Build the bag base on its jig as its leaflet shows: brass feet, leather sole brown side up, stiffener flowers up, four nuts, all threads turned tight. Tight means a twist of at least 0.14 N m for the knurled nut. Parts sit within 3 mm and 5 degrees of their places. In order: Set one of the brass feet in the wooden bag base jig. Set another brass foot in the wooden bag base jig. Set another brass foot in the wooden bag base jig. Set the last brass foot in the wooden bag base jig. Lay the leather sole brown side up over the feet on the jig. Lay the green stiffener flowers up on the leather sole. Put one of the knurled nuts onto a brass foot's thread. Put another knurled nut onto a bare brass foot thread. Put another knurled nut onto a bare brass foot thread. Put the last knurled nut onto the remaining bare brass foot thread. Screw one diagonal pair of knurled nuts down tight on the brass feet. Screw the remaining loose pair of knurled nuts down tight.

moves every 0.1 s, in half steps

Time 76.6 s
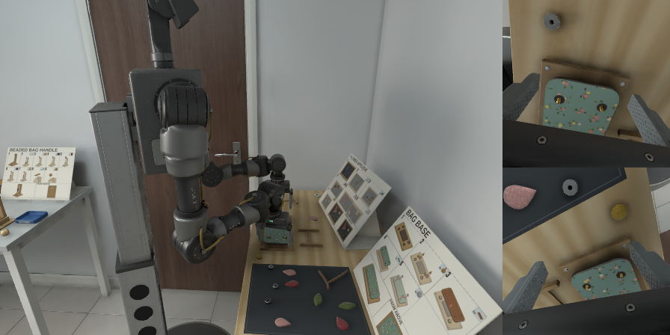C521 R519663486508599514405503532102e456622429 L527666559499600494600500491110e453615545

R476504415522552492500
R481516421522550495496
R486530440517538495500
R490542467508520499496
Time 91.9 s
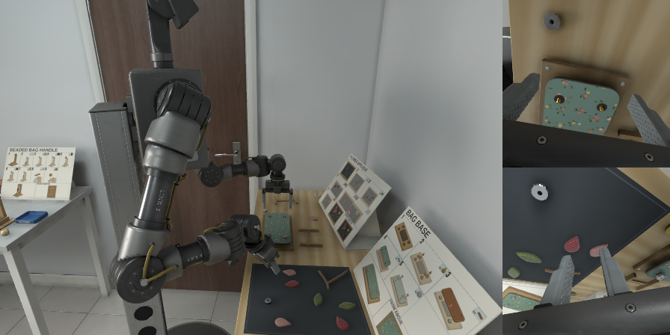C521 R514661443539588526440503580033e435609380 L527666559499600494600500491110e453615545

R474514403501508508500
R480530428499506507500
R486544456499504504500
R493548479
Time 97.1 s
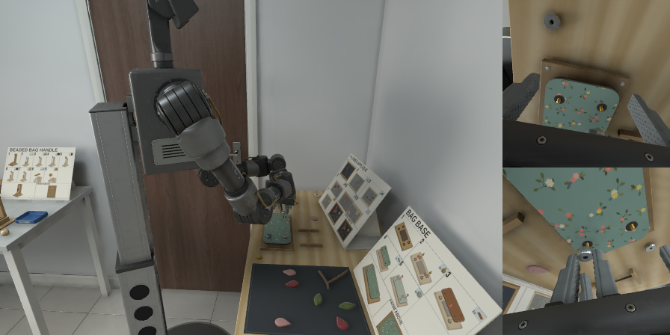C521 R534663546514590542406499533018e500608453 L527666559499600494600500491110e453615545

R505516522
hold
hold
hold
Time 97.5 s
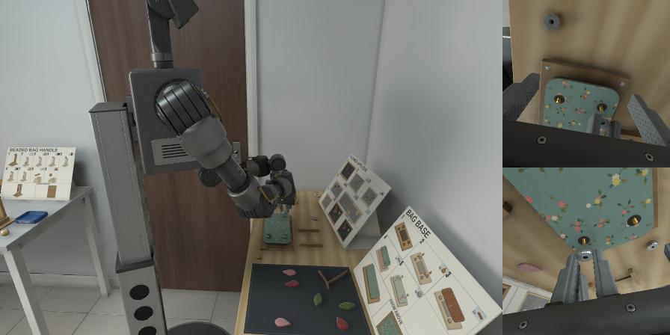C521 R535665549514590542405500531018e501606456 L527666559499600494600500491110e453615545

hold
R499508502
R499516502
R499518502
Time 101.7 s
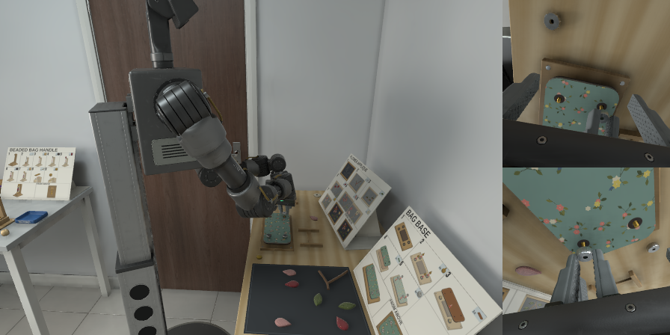C521 R534667550514590542405499532018e501606457 L527666559499600494600500491110e453615545

R502518501
hold
hold
hold
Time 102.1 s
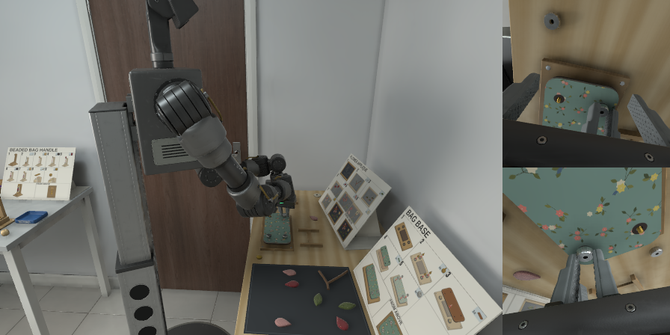C521 R535670550514590542405500532018e501605457 L527666559499600494600500491110e453615545

R500502500499500502512
R500500500
hold
hold
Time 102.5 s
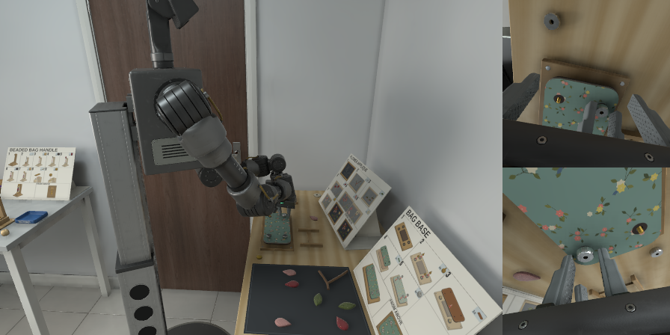C521 R535670550513590542405499532030e501605458 L527666559499600494600500491110e453615545

R500490500
R500476500
R500472500
hold
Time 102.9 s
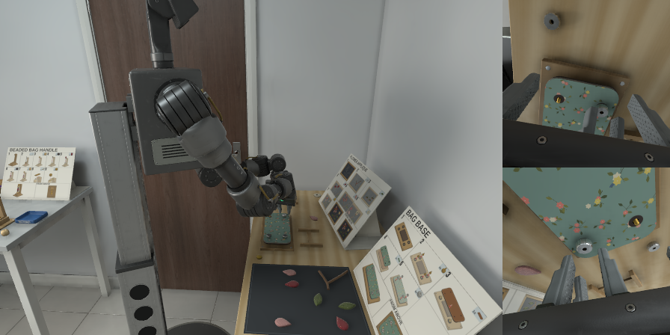C521 R535666550513590542405499532030e501605457 L527666559499600494600500491110e453615545

hold
hold
hold
B500500501
B504500510
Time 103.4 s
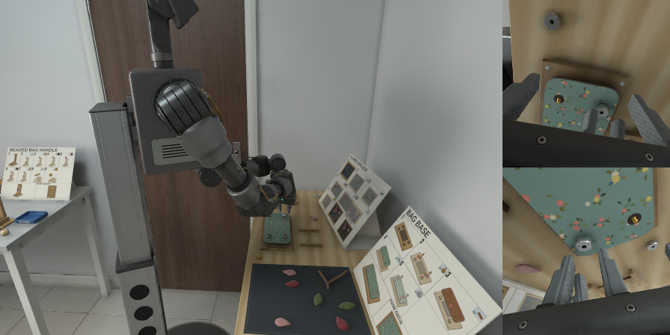C521 R535666550513590542405499531030e501605457 L527666559499600494600500491110e453615545

B511500527
R500500503 L500502503 B518501545
R501502506 L502504507 B524501558
R499502507 B527502564
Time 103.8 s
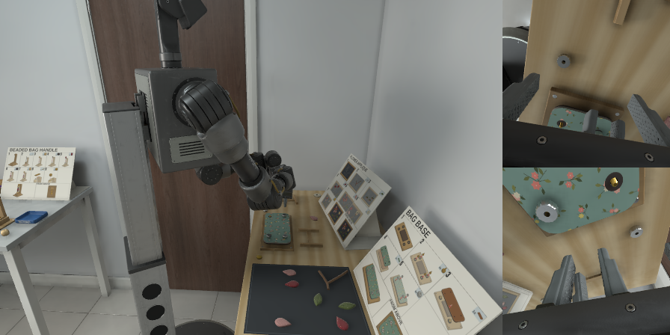C521 R531665568507590543402499519030e509605469 L522666576500600494600500504110e451615550

B526501563
B522501555
B517501542
R499498494501500498500 B510500525
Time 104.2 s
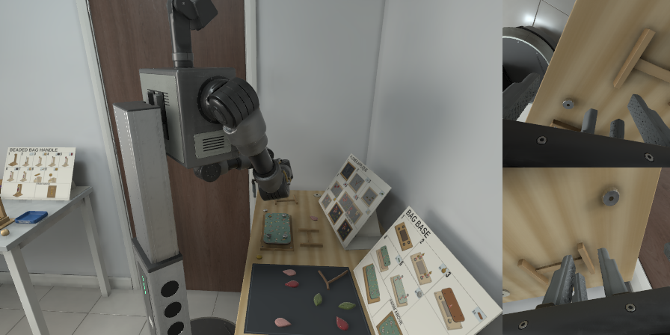C521 R524666587501590544400499504030e517605487 L515666593501600494598500519110e448615558

hold
R502498494 L501498496
hold
hold
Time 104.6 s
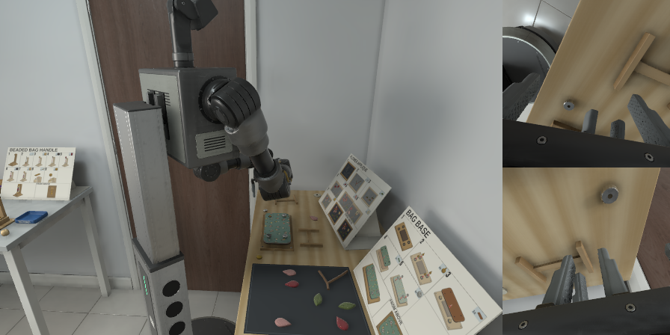C521 R524665586501590544400500504030e518605488 L515666593501600494598500519110e447615558

hold
R498502499
R489504489500504500500 L500500500
R477510477500510500503
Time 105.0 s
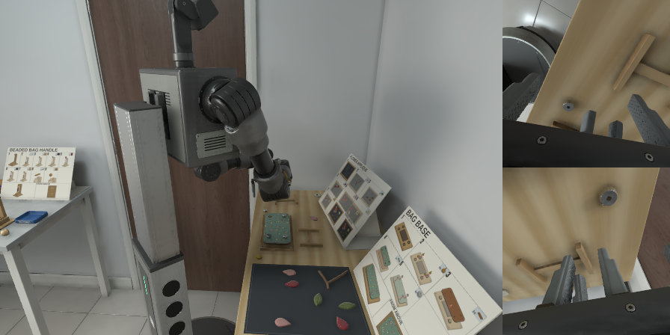C521 R524666585502590544400499506030e518606487 L514666593501600494598500519110e447615558

R463516463501514498500
R452524454502516497500
R448526456502514497500
R471516469502512497500
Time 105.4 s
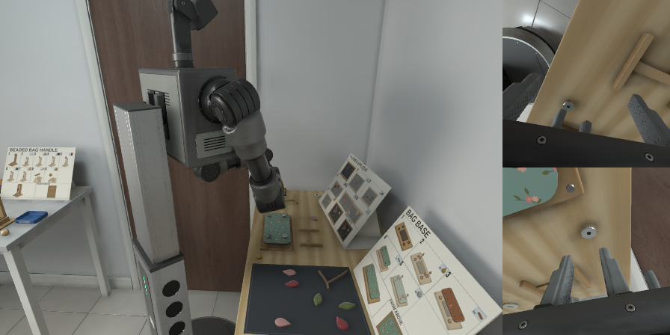C521 R516670577507589544401499517033e514612478 L515666593502600494598499519110e447615558

R485510483
hold
R500500500
hold
hold
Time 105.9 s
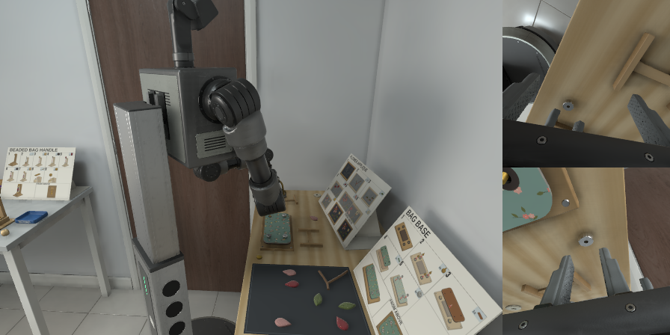C521 R514671576508589544402500518033e513613475 L515666593501600494598500519110e447615558

R499514504500502500500
R497528508
R497536508
R498530503
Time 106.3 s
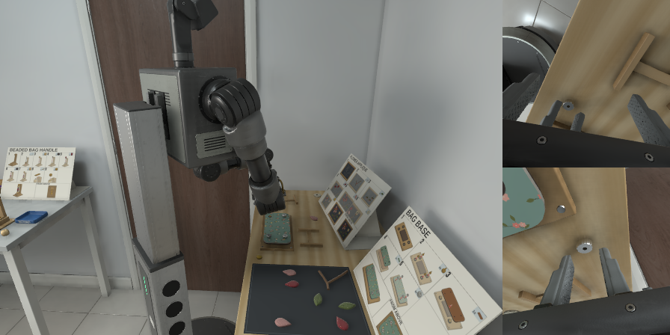C521 R514675577508589544402500519033e513612477 L515666593501600494598500519110e447615558

R500520500
hold
hold
R500500500500500500467
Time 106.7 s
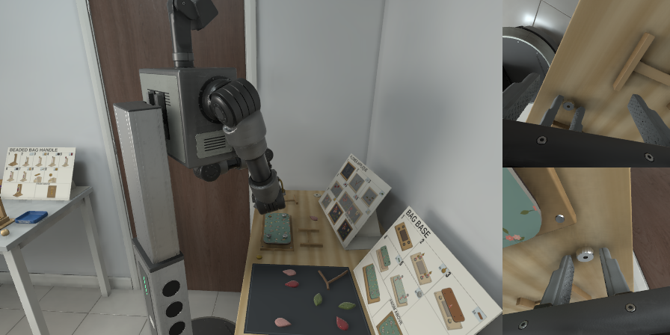C521 R514678577508589544402500519033e513612477 L515666593501600494598500519110e447615558

R500500500
hold
hold
hold
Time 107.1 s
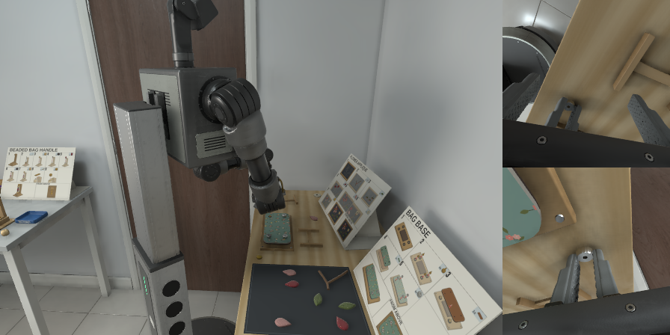C521 R514678577508589544402500519018e513612477 L515666593501600494598500519110e447615558

hold
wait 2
R500484500
R500466500
R500448500
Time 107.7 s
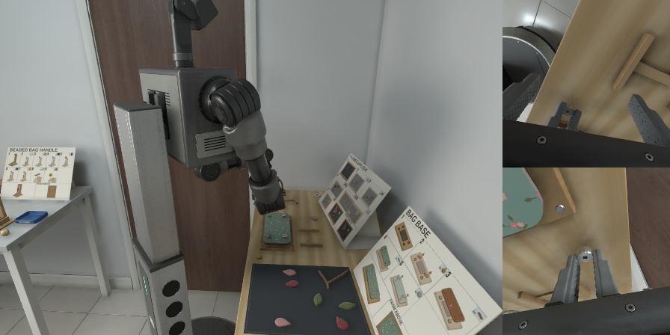C521 R514675577508589544402500519018e513613477 L515666593501600494598500519110e447615558

R498440499
R498444499
R500454500
R502474501
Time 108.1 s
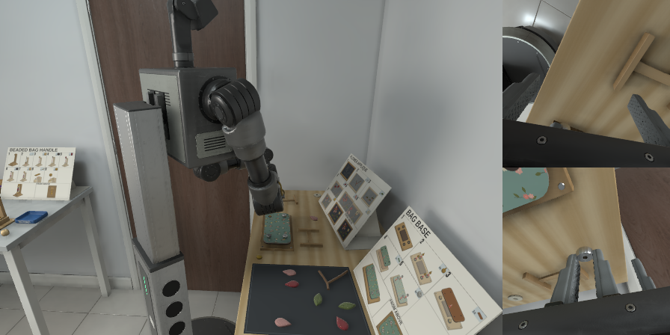C521 R514663577508589544402500519018e512613476 L515666593501600494598500519110e447615558

hold
hold
hold
B501500495
B504500481
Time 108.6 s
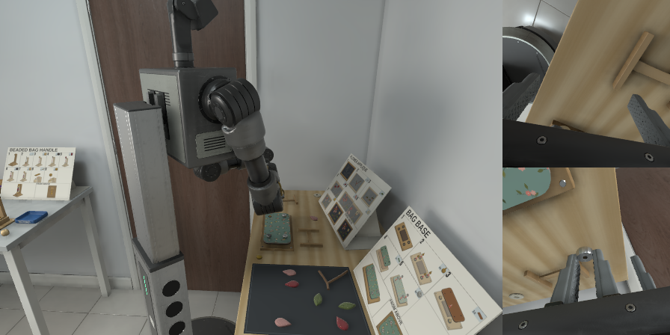C521 R515663577509589544402500520018e511613476 L516666592501600494598500518110e448615558

L501500498 B508500462
R504500498 B511500449
L507500498 B511499446
L504500498 B510500454
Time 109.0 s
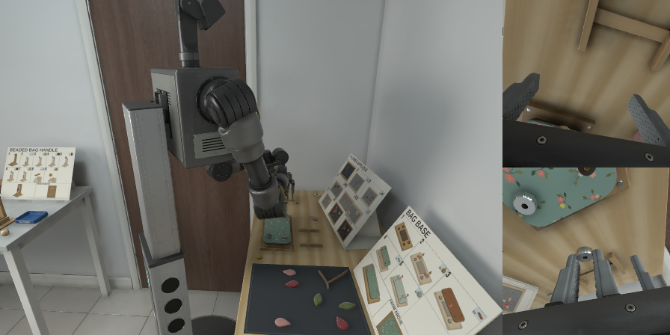C521 R532663567515589542406500534018e513613468 L535666582500600494600500504110e461615558

B506500472
hold
L492500504
R496500502
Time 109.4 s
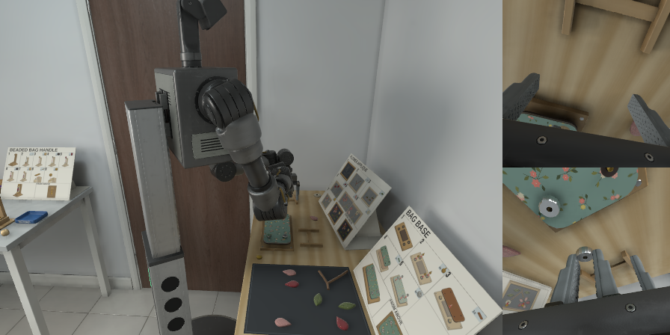C521 R534663564516589542407500536018e513613465 L538666580500600494600500501110e466615558

hold
hold
hold
L500498500
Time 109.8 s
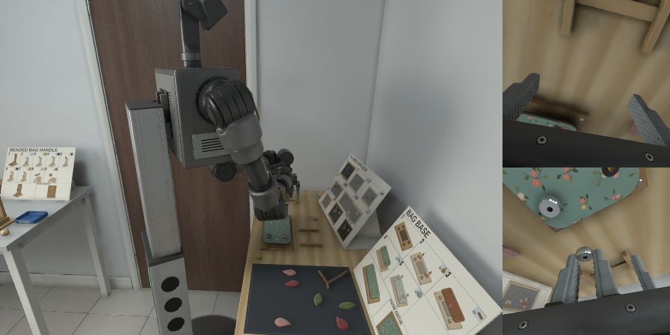C521 R535663564516589542407500536018e513613466 L538666580500600494600500501110e465615558

hold
hold
hold
hold
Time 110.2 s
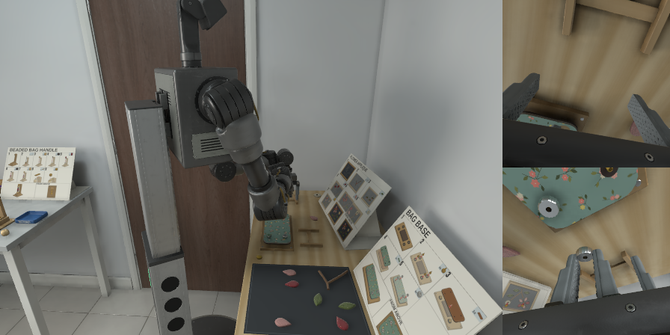C521 R534663564516589542407500536018e513613466 L538666580500600494600500501110e465615558

R482498484500504500500
R462498468500508500500
R437500448500514500500
R429502439500516500500
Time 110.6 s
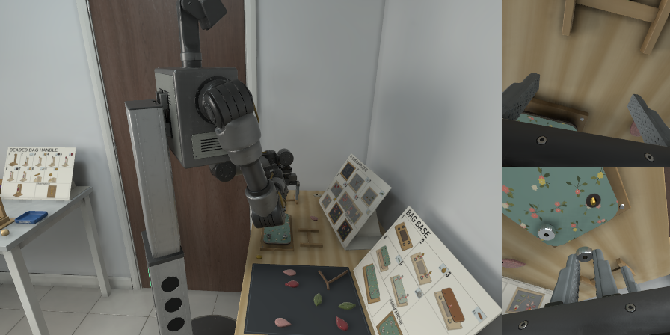C521 R526663557519589541410500543018e511616459 L538666580500600494600500501110e465615558

R436512445500514500500
R458522462500510500500
R481520482
hold
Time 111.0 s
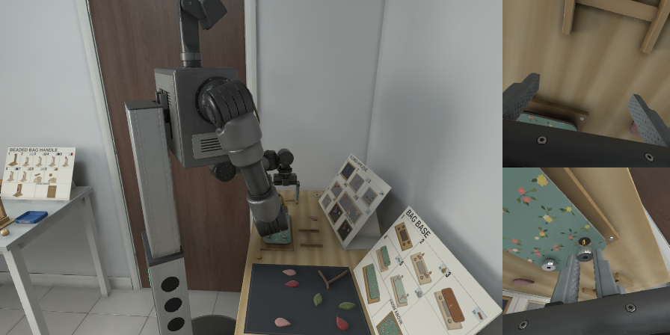C521 R518666551522589540412500548018e512617451 L538666580500600494600500501110e465615558

hold
hold
hold
R502498504
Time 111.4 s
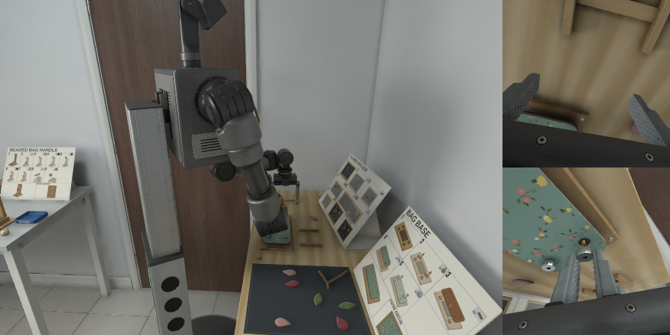C521 R518666551522589540412500548018e512617451 L538666580500600494600500501110e465615558

R505496507
R503496505
hold
hold
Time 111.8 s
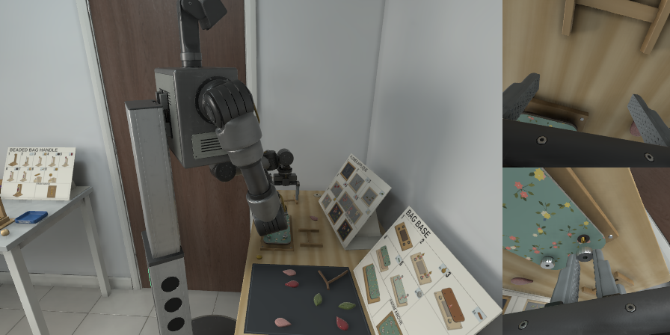C521 R519665551522589540412500548018e512617452 L538666580500600494600500501110e465615558

hold
R500508500
R500516500
R500518500
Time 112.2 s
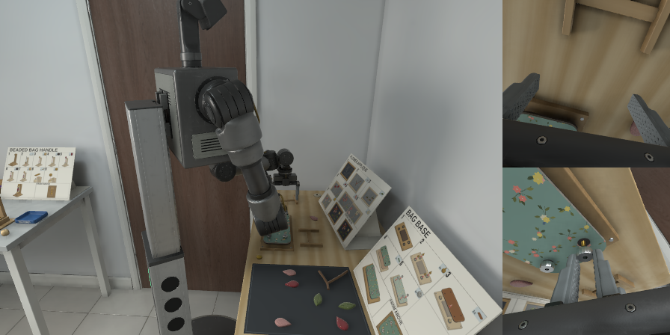C521 R519667551522589540412500548018e512617452 L538666580500600494600500501110e465615558

R501514498
R500512500
R500510500
R500506500
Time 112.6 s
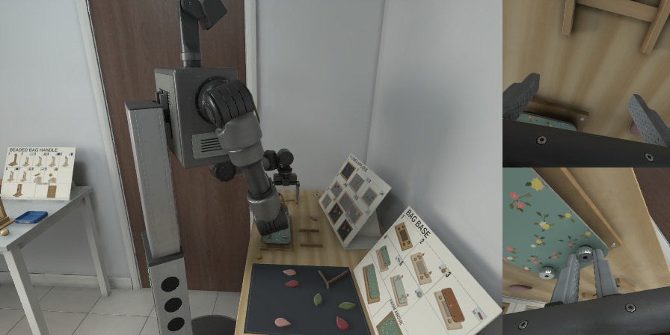C521 R519670551522589540412500548018e512617452 L538666580500600494600500501110e465615558

R500502500
hold
hold
R500500500500500500512
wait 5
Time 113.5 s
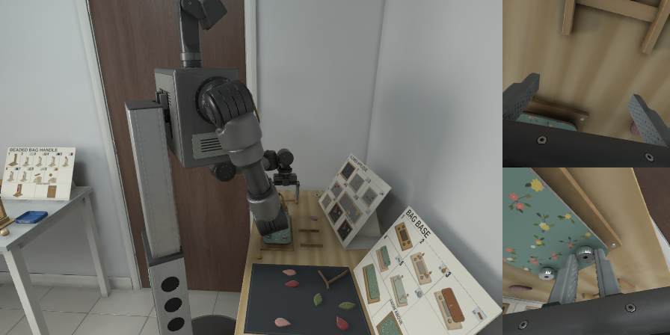C521 R519670551522589540412500548028e512617452 L538666580500600494600500501110e465615558

hold
hold
R500494500
R500486500
R501478498
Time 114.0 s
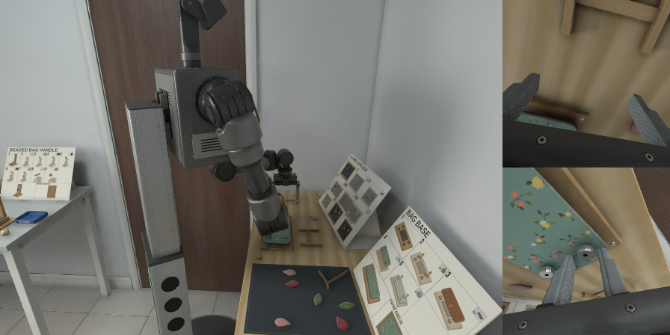C521 R519669551522589540412500548030e512617452 L538666580500600494600500501110e465615558

R501478496
R501482496500502500500
hold
hold
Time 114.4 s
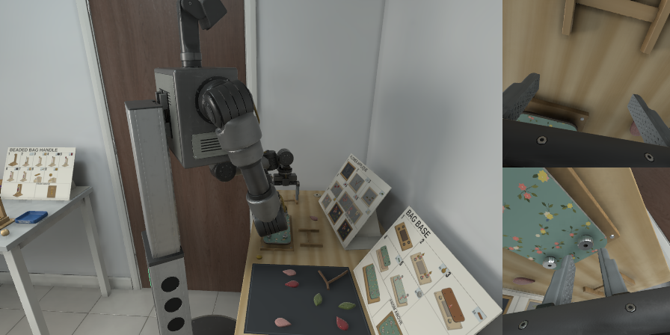C521 R519665551522589540413500549030e512617451 L538666580500600494600500501110e465615558

hold
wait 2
L498498499500498500500
Le508496493
hold
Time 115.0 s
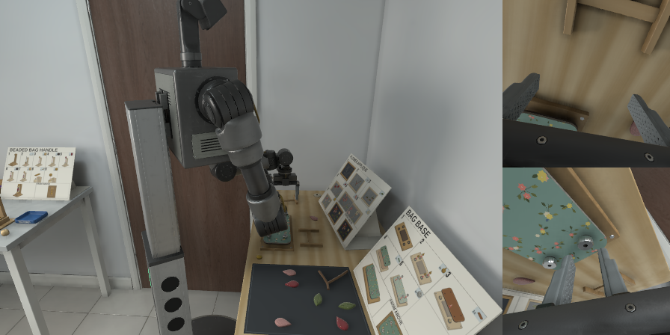C521 R519665551522589540413500549030e512617451 L538665579500600494600500502110e466615557

hold
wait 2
R500500500
hold
R500500503e482506501
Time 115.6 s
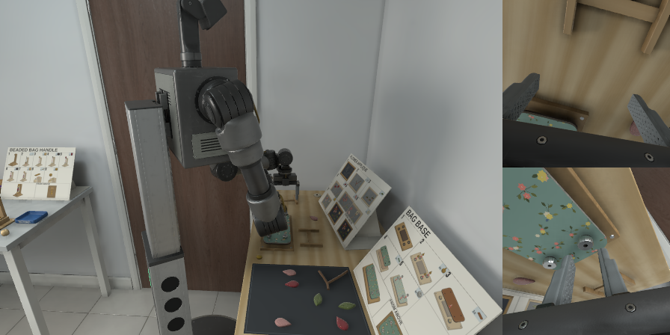C521 R519665551522589540413500549030e512617451 L538665579500600494600500502110e467615557

Re464510500
R498500499
Re481504498
L498500499
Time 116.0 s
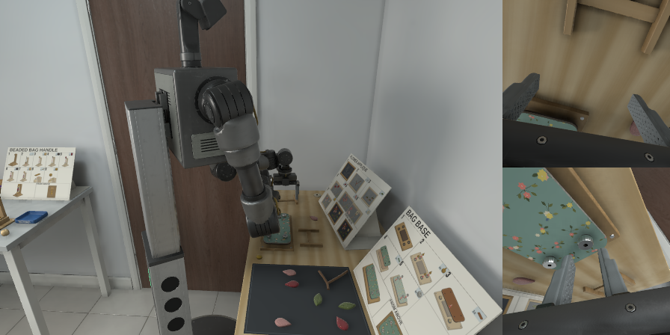C521 R519665551522589540413500548030e506619451 L538665580500600494600500502110e467615557

hold
R500502500
hold
B499500498
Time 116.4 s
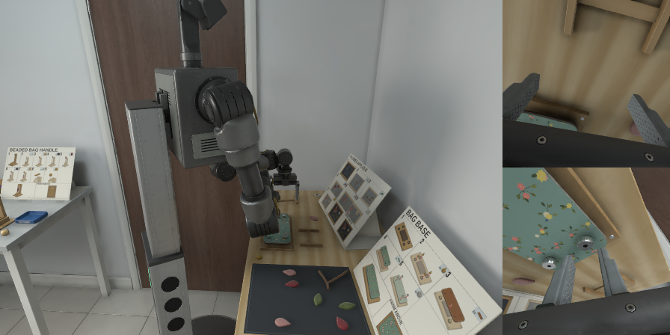C521 R519665551522589540413500549030e506619451 L538666579500600494600500502110e466615557

B490500488
B478501473
R497496495 L498496496 B470501465
B475501471
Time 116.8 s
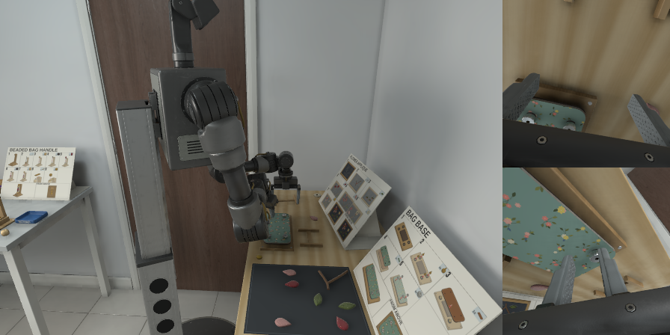C521 R516665541525589538417500555030e496619444 L536665568499600494600500494110e464615552

B487500487
hold
R511508511
hold
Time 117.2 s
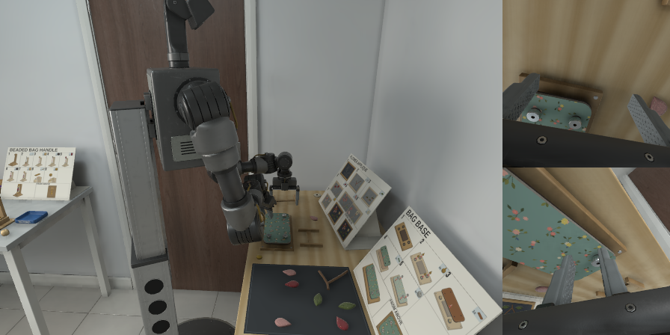C521 R515666541525589537417500556030e493619442 L536666567499600493600500493110e463615551

L497498498
hold
hold
hold
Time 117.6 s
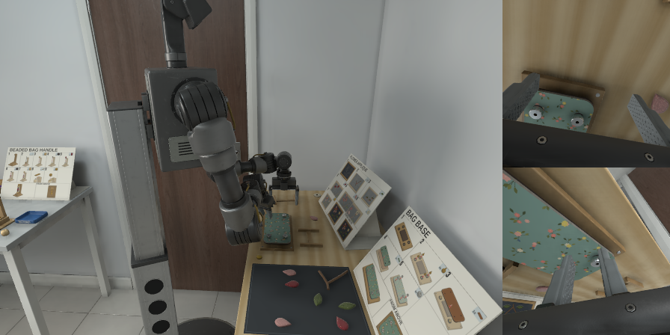C521 R514665539525589538417500556030e492619442 L535665566500600494600500493110e463615551

hold
hold
hold
R503498487499514507500 L492498494500492500496
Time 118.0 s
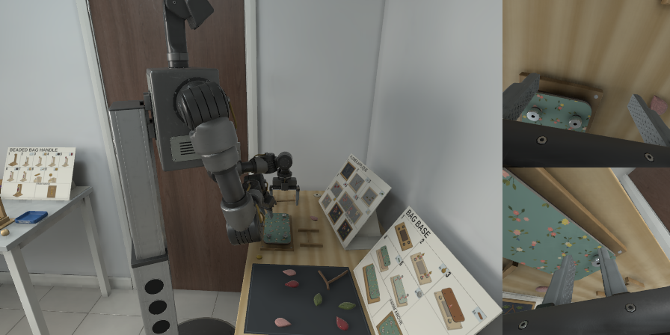C521 R514665540525589537418500557030e493619442 L536665566500600494600500493110e463615551

R510500477500528516500 L489500489502484501500
R515502471500542523500 L484500485502476501500
R517502465500546526503 L481500482502470501496
R517500462499550524500 L478500480502466501500
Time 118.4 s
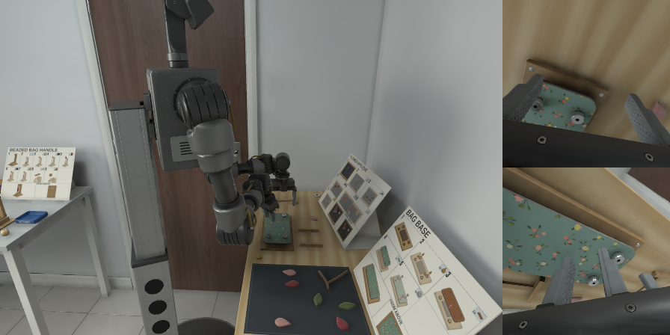C521 R518666533520593531438488577030e485620442 L532666563500600494599501511102e459616549

R517500462497552523500 L476500479503466502496
R518500464497554523500 L476500479503466502500
R518500464495552522500 L478500480503466502496
R518500464494552521500 L478500480502466501500
